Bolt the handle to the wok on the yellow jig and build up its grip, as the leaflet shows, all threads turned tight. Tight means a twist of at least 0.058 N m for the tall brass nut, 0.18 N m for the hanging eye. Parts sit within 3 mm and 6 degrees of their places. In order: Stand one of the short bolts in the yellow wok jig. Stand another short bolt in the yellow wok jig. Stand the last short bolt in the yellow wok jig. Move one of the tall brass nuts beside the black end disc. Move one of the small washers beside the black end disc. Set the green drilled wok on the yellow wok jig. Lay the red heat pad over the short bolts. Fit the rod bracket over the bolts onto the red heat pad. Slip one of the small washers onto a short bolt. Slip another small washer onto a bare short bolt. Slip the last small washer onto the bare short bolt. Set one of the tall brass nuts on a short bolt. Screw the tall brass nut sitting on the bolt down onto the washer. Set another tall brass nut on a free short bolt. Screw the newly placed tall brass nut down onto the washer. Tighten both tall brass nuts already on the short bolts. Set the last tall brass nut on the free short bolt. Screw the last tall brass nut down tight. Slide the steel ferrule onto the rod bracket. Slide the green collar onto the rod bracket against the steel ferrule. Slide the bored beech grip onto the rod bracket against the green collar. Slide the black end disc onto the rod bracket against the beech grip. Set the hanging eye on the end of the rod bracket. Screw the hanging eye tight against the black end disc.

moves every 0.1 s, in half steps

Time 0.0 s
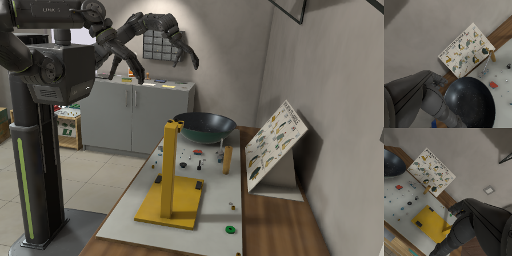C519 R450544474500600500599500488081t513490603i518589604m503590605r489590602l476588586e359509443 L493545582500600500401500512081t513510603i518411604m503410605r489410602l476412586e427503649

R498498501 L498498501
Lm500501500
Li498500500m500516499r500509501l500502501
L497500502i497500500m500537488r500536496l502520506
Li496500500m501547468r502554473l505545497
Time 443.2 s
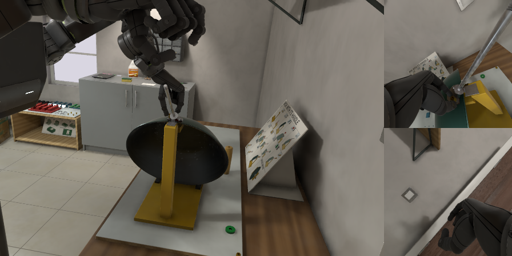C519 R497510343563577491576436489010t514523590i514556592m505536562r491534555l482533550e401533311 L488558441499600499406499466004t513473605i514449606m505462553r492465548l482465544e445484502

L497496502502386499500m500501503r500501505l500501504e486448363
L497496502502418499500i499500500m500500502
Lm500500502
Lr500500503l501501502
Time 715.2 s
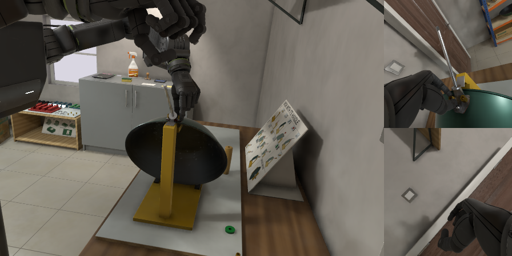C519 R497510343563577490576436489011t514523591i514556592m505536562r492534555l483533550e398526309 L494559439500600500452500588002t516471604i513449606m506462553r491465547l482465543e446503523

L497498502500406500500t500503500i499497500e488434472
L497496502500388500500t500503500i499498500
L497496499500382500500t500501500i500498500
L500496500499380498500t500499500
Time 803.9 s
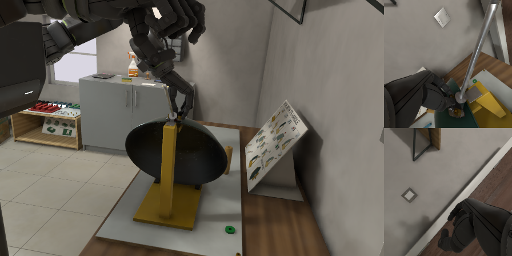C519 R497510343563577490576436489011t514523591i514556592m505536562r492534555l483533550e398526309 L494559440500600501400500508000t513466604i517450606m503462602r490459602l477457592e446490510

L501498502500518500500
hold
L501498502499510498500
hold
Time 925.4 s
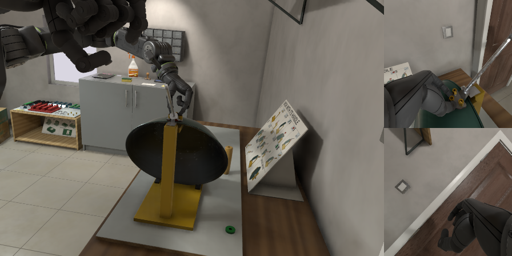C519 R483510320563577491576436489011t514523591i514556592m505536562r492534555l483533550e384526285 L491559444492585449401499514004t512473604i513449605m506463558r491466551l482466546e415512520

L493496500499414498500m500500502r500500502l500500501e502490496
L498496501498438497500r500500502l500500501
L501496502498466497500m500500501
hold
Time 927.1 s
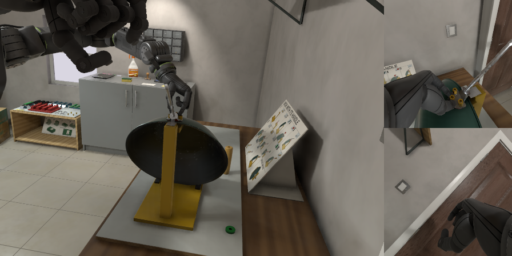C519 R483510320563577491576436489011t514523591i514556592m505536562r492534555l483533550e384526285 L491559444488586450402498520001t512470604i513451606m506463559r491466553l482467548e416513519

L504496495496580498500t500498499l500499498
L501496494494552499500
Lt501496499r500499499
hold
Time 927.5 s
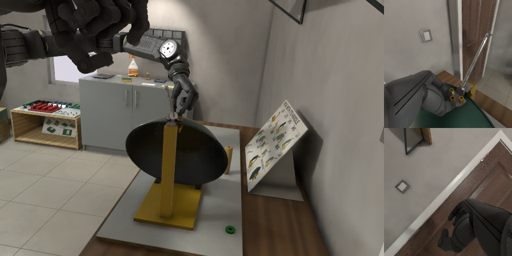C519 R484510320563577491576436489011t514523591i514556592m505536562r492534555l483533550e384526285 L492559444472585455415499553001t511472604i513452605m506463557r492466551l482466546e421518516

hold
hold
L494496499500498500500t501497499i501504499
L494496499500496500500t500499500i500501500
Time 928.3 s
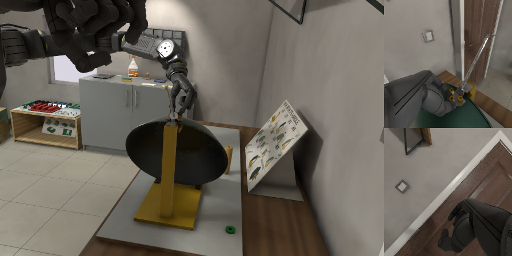C519 R483510320563577491576436489011t514523591i514556592m505536562r492534555l483533550e384526285 L492558444475585454412499547004t511473604i513450606m506463557r492465551l482466546e420517517

L489498502500420500500
L487496502498414501500i500499500e472470516
L487496499497412499500t500499500
L492496498499414498500
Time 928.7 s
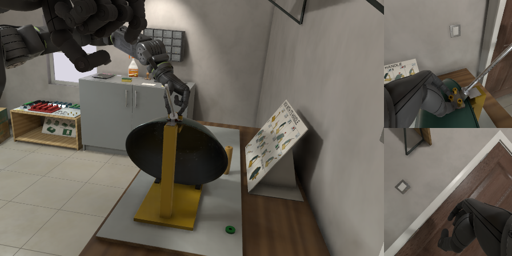C519 R483510320563577491576436489011t514523591i514556592m505536562r492534555l483533550e384526285 L490559444498585448400498501006t512474604i513448605m506463557r492465551l482466546e414511520

L497496499498436497500i500501500
hold
L498496501i500502500
Li500501500
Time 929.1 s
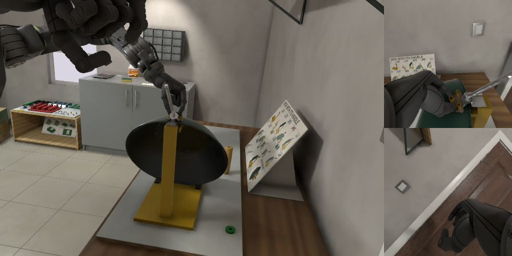C519 R483510320563577491576436489011t514523591i514556592m505536562r492534555l483533550e384526285 L491558444514585449403500474006t510474605i513449606m506463557r492465551l482466546e415511519

hold
hold
L499500498t503494500i501506500m500501506r500501505l501502504
hold
Lt503493500i500501500
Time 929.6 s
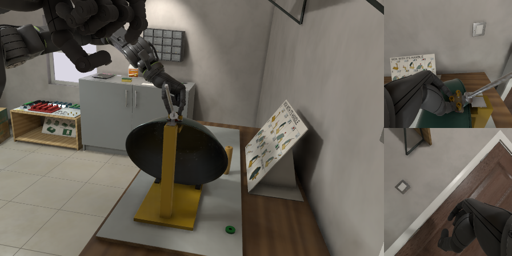C519 R483510320563577491576436489011t514523591i514556592m505536562r492534555l483533550e384526285 L491558444514585449404500474004t510474605i514450607m506464561r492466554l482467549e415511519

L499502498500504500500t503494498i501506498m500499501r500500501l500500501
L501504497500530500500t503493497i501507497m500500498r500500498l500499499
L503504498501560502500m500500497l500500498
L506502501500582500500t501494499i501508498r500500497
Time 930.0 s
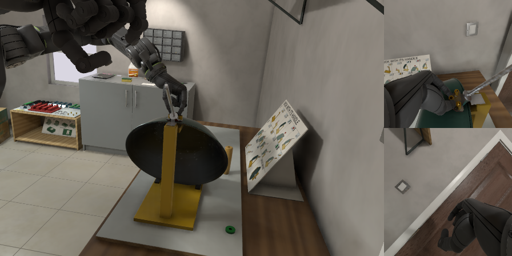C519 R483510320563577491576436489011t514523591i514556592m505536562r492534555l483533550e384526285 L491559443505585448401499488000t512470604i514451606m506464561r492466554l482467549e415511520

L507498503499590498500m500500497l500500498
L507496500498594497500t500495499r500500498
L507496496498590497500m500500498r500499498
L504496495496566498500
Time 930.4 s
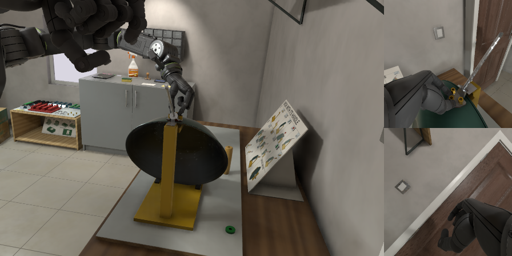C519 R483510320563577491576436489011t514523591i514556592m505536562r492534555l483533550e384526285 L492559444478585453408498539000t512470605i514452606m506464558r492466551l482467547e419516518

L499496496496536498500m500499499l500499499
hold
L494498499499504498500i501506498
hold
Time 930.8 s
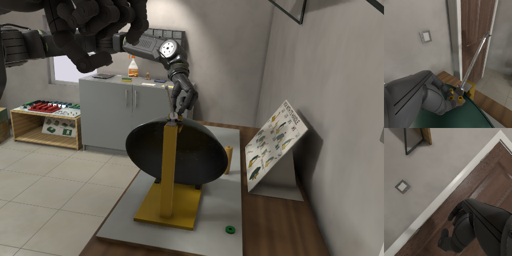C519 R483510320563577491576436489011t514523591i514556592m505536562r492534555l483533550e384526285 L492559443472585455416500554001t512471604i514452606m506463557r492465550l482466546e421518516

L496498501
hold
Lt500497499i500503499
L496496501500496500500t499500500i499500500e501490497
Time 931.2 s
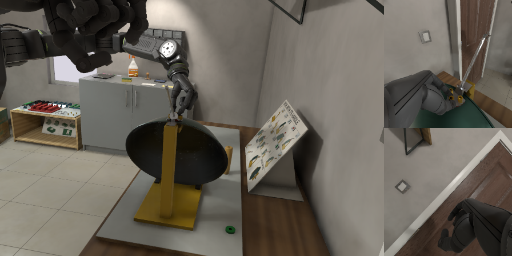C519 R483510320563577491576436489011t514523591i514556592m505536562r492534555l483533550e384526285 L492559443472585455416500554001t512471604i514451606m506463557r492465550l482466546e421518516

Lt500501500i500499500
L497496502500494500500t500502500i500499500
L497498502500480500500t501503500i501498500
L495498503503452501500i500497500
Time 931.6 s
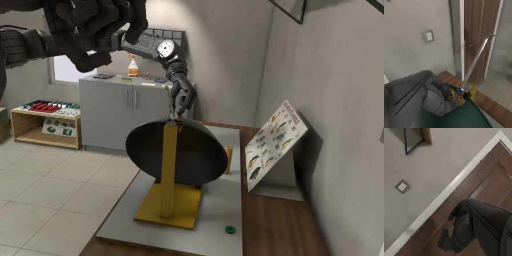C519 R483510320563577491576436489011t514523591i514556592m505536562r492534555l483533550e385527285 L492558444475585453412500547004t512473604i514450606m506463557r492465550l482466546e420517516

L491500501501428502500t500501500
L487498502500414500500i499497500m500500501r500500501l500500501e467464519
L486496500499412498500t500499500i499499499m500501503r500501502e479474512
L489496498499410498500r500501503l500500502e496482501
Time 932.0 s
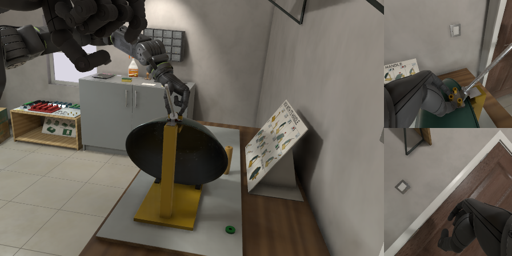C519 R483510320563577491576436489011t514523591i514556592m505536562r492534555l483533550e384526285 L491559444495586448400498507006t512474604i513447606m506463558r492466551l482466546e415511520

L494494499498424497500i500501499m500501503e506488494
L499494498498450497500i500502500r500500502
L500496500498478497500l500500501
Lt502499500
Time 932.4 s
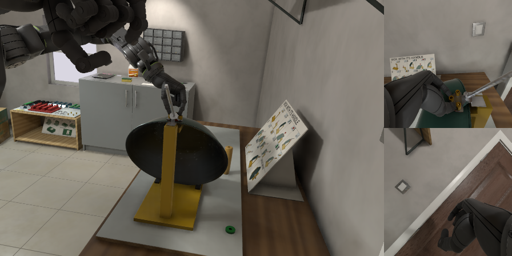C519 R483510320563577491576436489011t514523591i514556592m505536562r492534555l483533550e384526285 L491558444514585449404500474005t510474605i513448606m506464561r492466554l481466548e415510519

Lt503499500l501501501
Lt504499500
Lt503495500i500504500m499499502r500500501l501501502
Lt502493500i500506500l500500501
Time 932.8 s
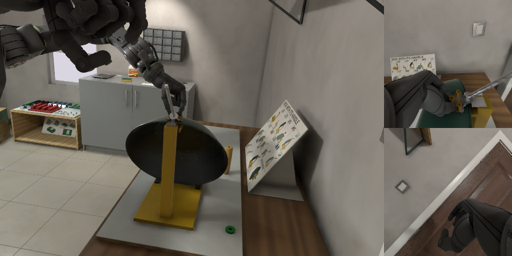C519 R483510320563577491576436489011t514523591i514556592m505536562r492534555l483533550e384526285 L491558444514585449404500474006t511475605i513449606m506464561r492466554l482467549e415510519

L499500498i501506500r500500501l500500501
Lt502491499i500501499
L499502498500504500500t503493498i501506498
L501504497501530502500t502492497i501509497m500500497r500500498l500500498
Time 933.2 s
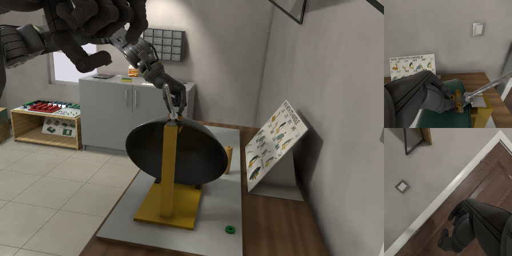C519 R483510320563577491576436489011t514523591i514556592m505536562r492534555l483533550e384526285 L491558444513585449403500475000t512470605i513450606m505463563r492466555l482467550e415510519

L502502499501560502500t501495498
L504500499500582500500i501508498r500500497
L507498500499592498500i501509498m500500497l500500498
L508498497498594497500t500496499r500500498
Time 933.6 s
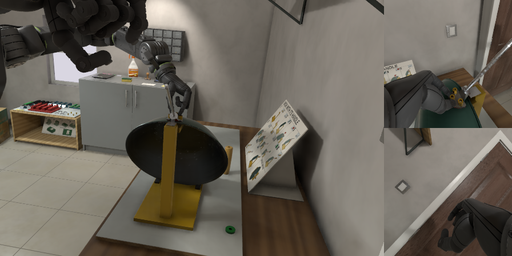C519 R483510321563577491576436489011t514523591i514556592m505536562r492534555l483533550e384526285 L491559444492586449401498514000t512469604i513450606m505463560r492466553l482467548e415512520

L506498494496592498500i502509497m500500497
L500496493496566498500r500499498l500499499
L497496495496538498500
hold
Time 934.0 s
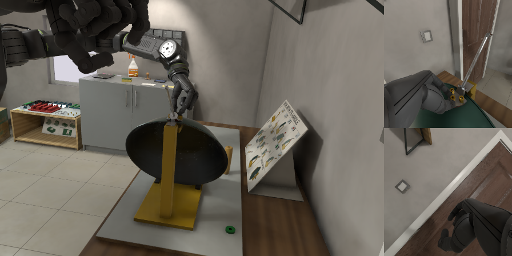C519 R484510320563577491576436489011t514523591i514556592m505536562r492534555l483533550e384526285 L492559444472585455415500553000t511470605i514452606m505463557r492465550l482466546e421517516

hold
hold
hold
L495498496
Lt501497499i500504499
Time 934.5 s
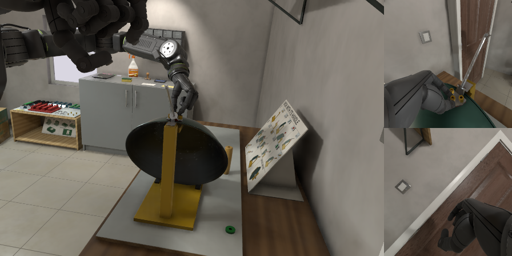C519 R483510320563577491576436489011t514523591i514556592m505536562r492534555l483533550e384526285 L492559444472585455416500554000t511470605i514452606m505463557r492465550l482466546e421518516

L493496497500496500500t500499500i500499500
Lt500501500
L494496499498494501500t500502500i500499500
L496498501501480502500t501503500i500499500e490486507
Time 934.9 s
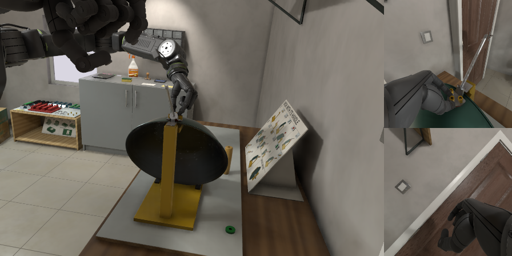C519 R483510320563577491576436489011t514523591i514556592m505536562r492534555l483533550e384526285 L491558444473585454414500551002t510471605i514450606m505463557r492465550l482466546e421518516

L494498502501452502500t501503500i500498500
L491498501501428502500i500497499
L487498502500414500500m500500501r500500501
L486496500499412498500t501500500i499499500m500500502r500500502l500500501e478470510
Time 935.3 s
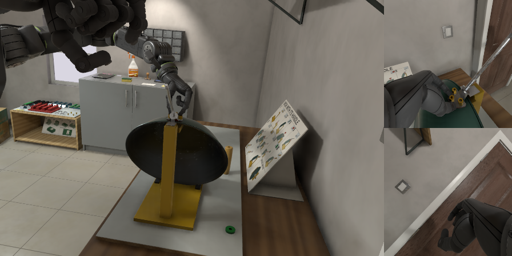C519 R483510320563577491576436489011t514523591i514556592m505536562r492534555l483533550e384526285 L491559444488585449402499520006t511474605i514448605m505463557r492465550l482466546e416512519

L487496499499410498500r500501504e494480499
L494496499498424497500t502500500m500500502r500501503l500500501e508490490
L499494498498452497500m500500502r500500502l500500501
L500496500498478497500t501500500i500502499r500500501l501501502
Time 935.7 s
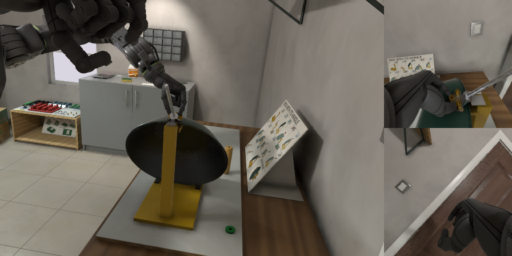C519 R483510320563577491576436489011t514523591i514556592m505536562r492534555l483533550e384526285 L491558444513585449403500475007t511475605i513447606m505463560r492466554l482466547e415509519

Lm500500502
Lt502498500
Lt503498500l500500501
Lt502495500i500502500m500500502r500500501l500500501
Lt502493499i500504500
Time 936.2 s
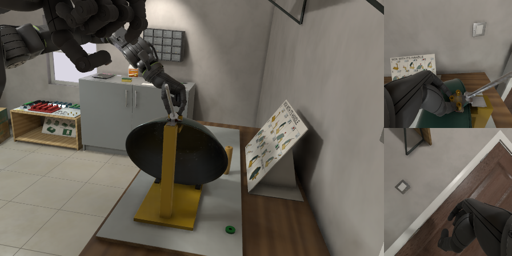C519 R483510320563577491576436489011t514523591i514556592m505536562r492534555l483533550e384526285 L491558444514585449404500474006t510474605i513449605m505463562r492466555l482467550e415509519

L499500498
Lt502492499i500499500
L499502498500504500500t503493499i501504499m500500499
L501502497501530502500t503492498i501506498m500500497r500500498l500500498
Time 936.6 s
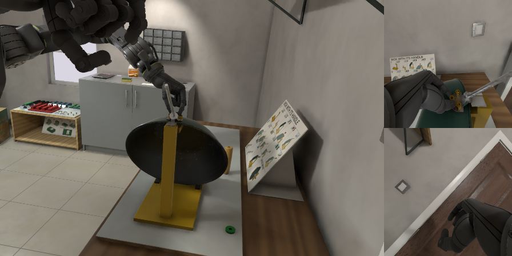C519 R483510320563577491576436489011t514523591i514556592m505536562r492534555l483533550e384526285 L491558444513585449403500475001t512469605i513449606m505463562r492466556l482467550e415509519

L504502499501560502500e497516507
L506500501500582500500m500500497r500500497l500500498
L508498502499592498500t500496499m500500497l500500498
L507496500498594497500r500500498
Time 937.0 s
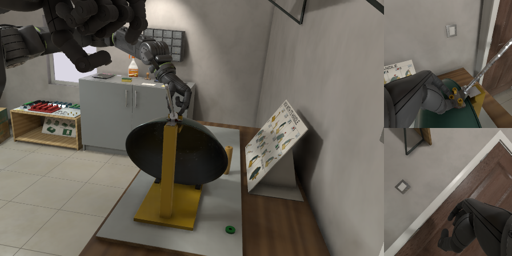C519 R483510320563577491576436489011t514523591i514556592m505536562r492534555l483533550e384526285 L491559444491585449401498514000t513469604i513450605m505463559r492466553l482467547e416512520

L507496496496592498500
L501496494495566496500
Lt499494498i501506498r499499499l500499499
L496496498498514497500m500500499
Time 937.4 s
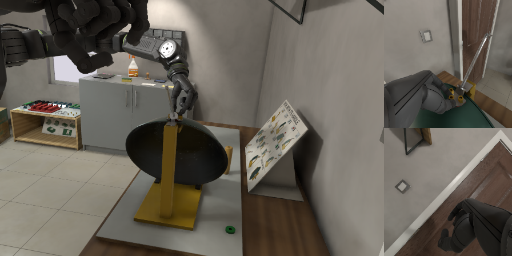C519 R484510320563577491576436489011t514523591i514556592m505536562r492534555l483533550e384526285 L492559444472585455415500553000t512469605i513451605m505463558r492466551l482466546e421518516

L494496499500504500500t499495498i501505499
hold
hold
hold
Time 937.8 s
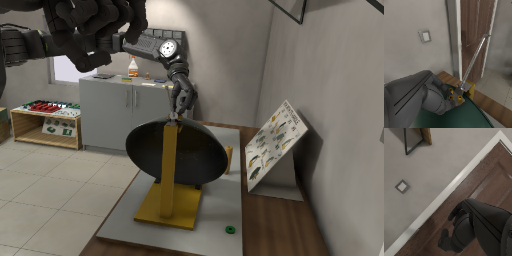C519 R483510320563577491576436489011t514523591i514556592m505536562r492534555l483533550e384526285 L491559444471585455416500554000t511470604i513451606m505463557r491466551l482466546e421518516

hold
hold
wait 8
L497498499500498500500t500496499i500504499
L497498499500496500500t500499500i500502500
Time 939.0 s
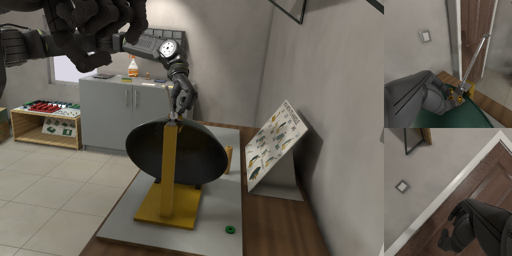C519 R483510320563577491576436489011t514523591i514556592m505536562r492534555l483533550e384526285 L491559443471585455416500554000t511470604i513451606m505463557r491466551l482466546e421518516

L497496502500494500500t500501500i500499500
L497496502500490500500t500501500
L495498503502466499500t500502500i500498500
L492498503502440499500i500498500
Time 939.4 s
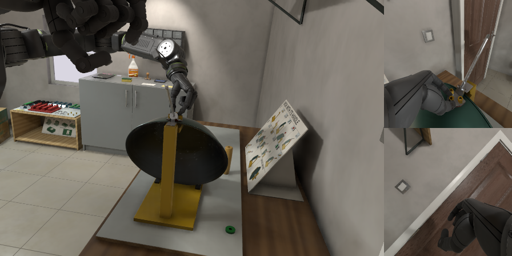C519 R483510320563577491576436489011t514523591i514556592m505536562r492534555l483533550e384526285 L491558444473585454413499550002t511471604i513450606m505463557r491466551l482466546e420517517

L489498502500420500500
L486498500499414498500m500500501r500500501l500500501
L486498497497410499500t501501500m500500502r500500502
L492496498499414498500
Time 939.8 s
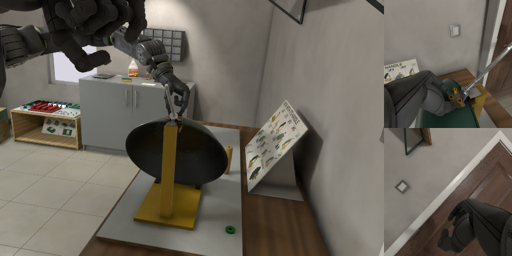C519 R483510320563577491576436489011t514523591i514556592m505536562r492534555l483533550e384526285 L490559444498585448400499501005t511472604i513447606m505463558r491466552l482466546e414512520

L497494499498436497500l500500501
hold
Lt501499500
Ll501501500
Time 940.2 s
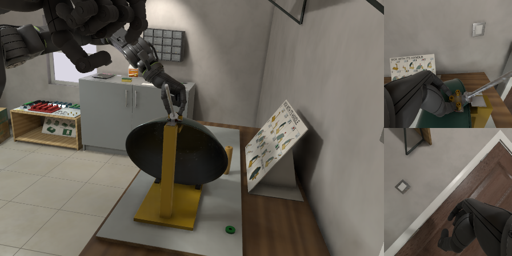C519 R483510320563577491576436489011t514523591i514556592m505536562r492534555l483533550e384526285 L491558444514585449404500474006t510474605i513447606m505463559r491466553l481466547e415511520

hold
Lt503498500
Lt503497499
Lt503495500i500504500m500501504r500501503l500500503
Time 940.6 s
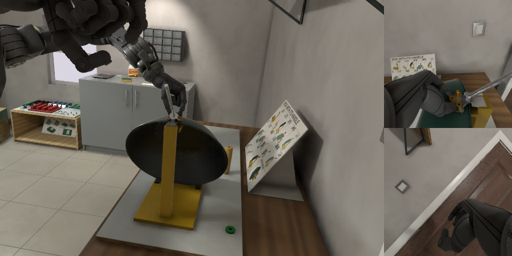C519 R483510320563577491576436489011t514523591i514556592m505536562r492534555l483533550e384526285 L491558444514585449404500473006t510474605i513448606m505463559r491466553l482467547e415511519

L499500498t502493500i500507500
Lm500500503
Lt502492499i500502499
L499502498500504500500t503492498i501507498m500500499r500500499l501500500
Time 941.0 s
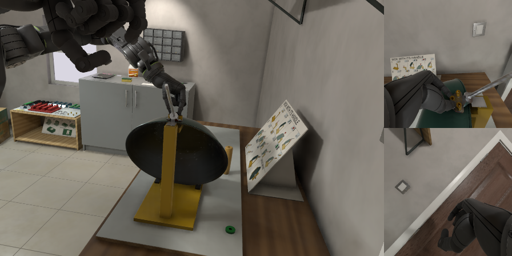C519 R483510320563577491576436489011t514523591i514556592m505536562r492534555l483533550e384526285 L491558444514585449404500474001t511470605i513450606m505463562r491467556l482467550e415511519

L501504497500530500500i501508497m500500498r500500498l501500498
L500502500501560502500t501496498m500500497r500500497
L503500501500584500500m500500497l500500498
L507500500499592498500m500500497r500500498l500500498
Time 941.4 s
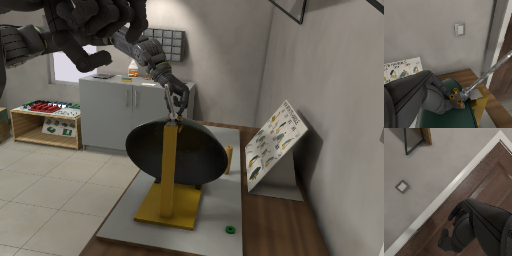C519 R483510320563577491576436489011t514523591i514556592m505536562r492534555l483533550e384526285 L491559444498586448400498500000t512469604i513450606m505463560r491467553l482467548e415511520

L508498497498594497500r500499498
L506496494496590498500m500500498l500499498
L500494493496566498500t500496499
L497496495496538498500i501507498r500499499
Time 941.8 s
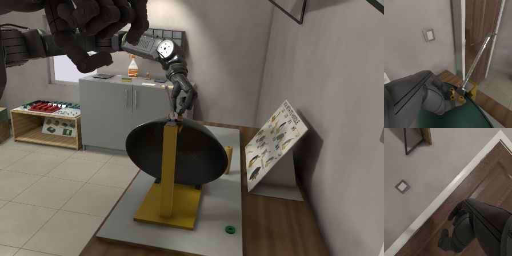C519 R484510320563577491576436489011t514523591i514556592m505536562r492534555l483533550e384526285 L492559444473585455414499551000t511470604i513452606m505463557r492466551l482466546e420517516

L495496496497514499500
hold
hold
hold
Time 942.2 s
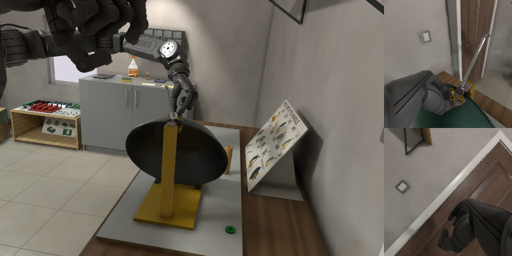C519 R483510320563577491576436489011t514523591i514556592m505536562r492534555l483533550e384526285 L492559444471585455416500554000t510470604i513452606m505463557r492465551l482466546e421518516

hold
L493498497500498500500t501498500i500504499
L494496499500496500500t500499500i500499500
L494496499500494500500t500501500i500499500
L494496499500488500500t500502500i500499500
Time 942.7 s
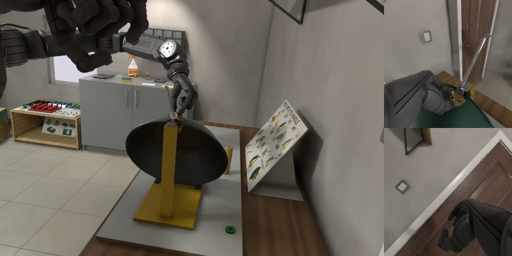C519 R483510320563577491576436489011t514523591i514556592m505536562r492534555l483533550e384526285 L492558444472585455415500553001t510470604i513450606m505463557r492465551l482466546e421518516

L494498502502466499500t501503500i500498500e482478512
L492498503503440501500t501503500
L489498502500420500500i500498500
L486496500500412500500t501500500i500498500m500500501r500500501l500500501e474464512
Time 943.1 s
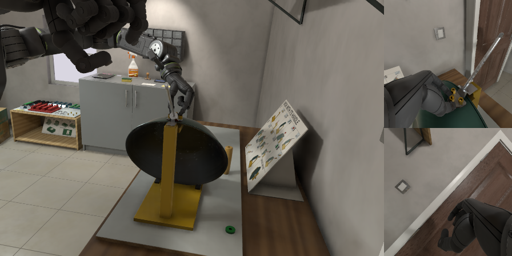C519 R483510320563577491576436489011t514523591i514556592m505536562r492534555l483533550e384526285 L491559444485586450404499526005t510473604i513449606m505463557r492465551l482466546e416513519

L486496497497410499500m500500502r500500502l500501502e487480506
L492496498499414498500t502500500i500500499e502490496
L497494499498438497500t501500500m500500502r500500502l501501502
L500494500498466497500m500500502
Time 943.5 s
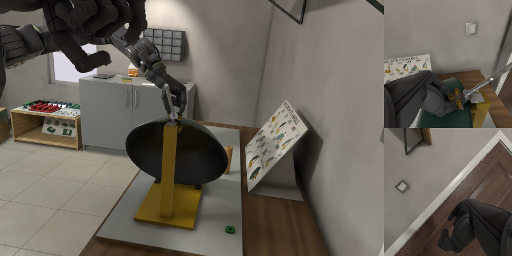C519 R483510320563577491576436489011t514523591i514556592m505536562r492534555l483533550e384526285 L490559444510585449402499479005t511473604i513447605m505463559r492465553l482467548e415510520

hold
L498498501499496498500t502499500r500501501
hold
Lt503498500
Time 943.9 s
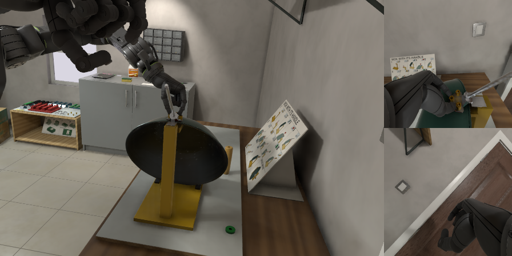C519 R483510320563577491576436489011t514523591i514556592m505536562r492534555l483533550e385526285 L491558444514585449404500474006t510474605i513448605m505463560r492466554l482467549e415511519

hold
Lt504498499
Lt504497499
L502500499500502500500
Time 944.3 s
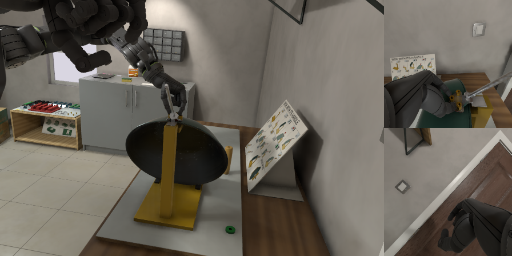C519 R483510320563577491576436489011t514523591i514556592m505536562r492534555l483533550e385526285 L491558444514585449404500474006t511474604i513448605m505463561r492466554l482467549e415511519

L503500498500504500500
Lt504496500
hold
hold
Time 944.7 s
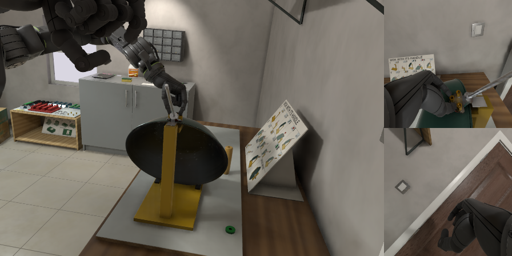C519 R483510320563577491576436489011t514523591i514556592m505536562r492534555l483533550e385526285 L491558444513585449403500475007t511475605i513448605m505463561r492466554l482467549e415511519

Lt505494499
hold
Lt504495499i500502500m500500502r500500501l500500502
Lt502497499i500504500
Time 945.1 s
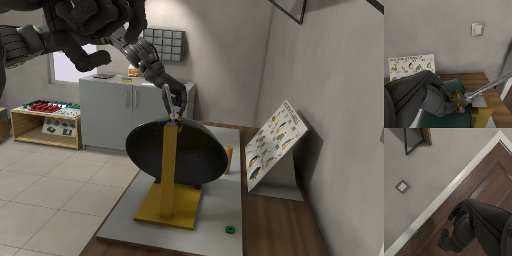C519 R483510321563577491576436489011t514523591i514556592m505536562r492534555l483533550e385526285 L491558444513585449403500475007t511475605i513448605m505463561r492466554l482467549e415511519

L499502496l500500501
Li500504500
L499502496500504500500t502498500
L501504497501530502500t503493499i501504499m500500499r500500499l500500499
